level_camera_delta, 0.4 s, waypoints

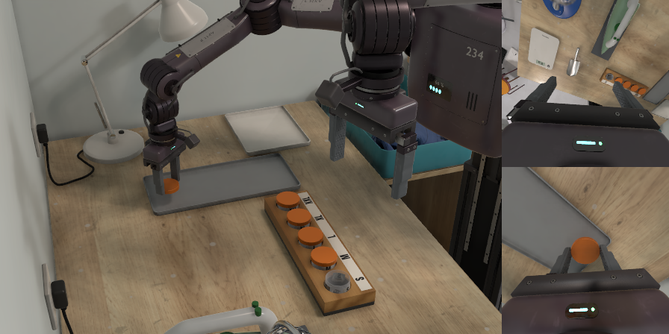R -214 912 1373, 0 100 0, -48 0 -88, 55. L 154 505 788, 0 100 0, -59 0 81, 110. Base. Camera 1774, -1 53 84, 100 1 0

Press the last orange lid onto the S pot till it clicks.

R552471453500500499492 L500500500500500500500 B500500500
